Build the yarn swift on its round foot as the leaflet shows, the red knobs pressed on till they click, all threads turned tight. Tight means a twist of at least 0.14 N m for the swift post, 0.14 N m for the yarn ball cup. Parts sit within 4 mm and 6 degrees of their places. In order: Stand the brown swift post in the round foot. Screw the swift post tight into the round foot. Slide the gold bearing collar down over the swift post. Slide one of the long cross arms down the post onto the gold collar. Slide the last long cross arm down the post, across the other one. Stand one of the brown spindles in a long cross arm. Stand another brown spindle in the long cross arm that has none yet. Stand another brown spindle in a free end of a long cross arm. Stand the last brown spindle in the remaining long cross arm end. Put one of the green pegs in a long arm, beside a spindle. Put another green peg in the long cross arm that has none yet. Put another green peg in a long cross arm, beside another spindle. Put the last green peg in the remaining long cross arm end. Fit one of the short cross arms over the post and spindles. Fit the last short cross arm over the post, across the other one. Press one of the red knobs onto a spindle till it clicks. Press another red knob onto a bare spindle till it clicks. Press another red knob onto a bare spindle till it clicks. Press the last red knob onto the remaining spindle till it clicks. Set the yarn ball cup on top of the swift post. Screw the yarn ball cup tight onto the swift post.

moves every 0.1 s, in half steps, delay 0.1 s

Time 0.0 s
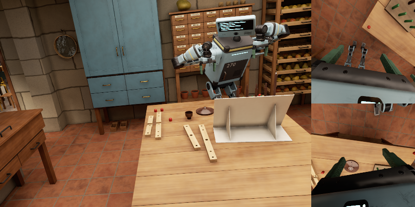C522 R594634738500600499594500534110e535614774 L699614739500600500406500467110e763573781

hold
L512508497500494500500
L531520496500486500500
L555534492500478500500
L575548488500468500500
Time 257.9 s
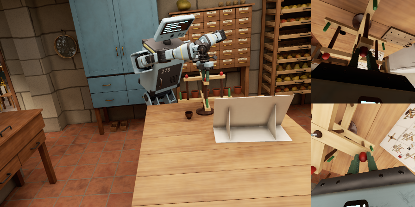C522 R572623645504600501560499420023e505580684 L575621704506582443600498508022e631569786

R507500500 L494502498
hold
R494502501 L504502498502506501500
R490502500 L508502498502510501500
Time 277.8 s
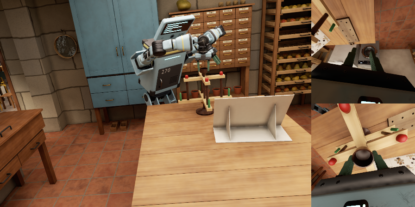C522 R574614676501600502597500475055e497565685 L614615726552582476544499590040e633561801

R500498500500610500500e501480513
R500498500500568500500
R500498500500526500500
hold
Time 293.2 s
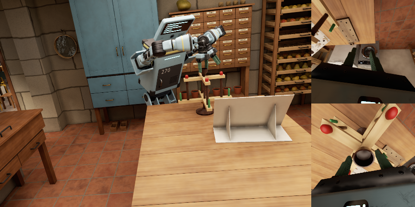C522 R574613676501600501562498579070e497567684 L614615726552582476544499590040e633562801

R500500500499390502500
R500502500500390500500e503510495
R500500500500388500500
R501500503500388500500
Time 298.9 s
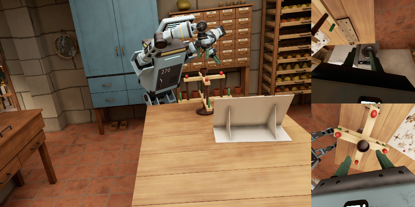C522 R574590676500600501553501415074e502553697 L614615726552582476544499590040e633561801

R498502499
hold
hold
hold
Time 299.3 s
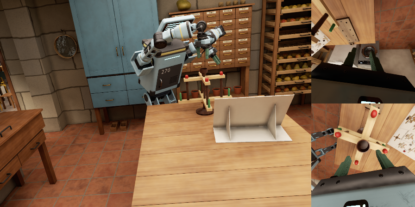C522 R573591676501600502553501415074e501553696 L614615726552582476544499590040e633561801

hold
hold
hold
hold
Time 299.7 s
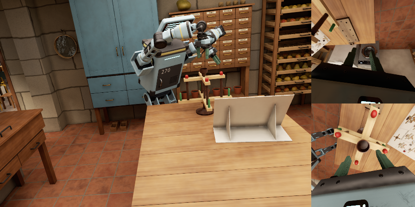C522 R574591676501600502553501415074e501553696 L614615726552582476544499590040e633561801

hold
hold
hold
hold
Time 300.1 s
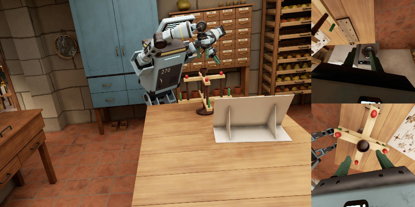C522 R574591676501600502553501415074e501553696 L614615726552582476544499590040e633561801

done
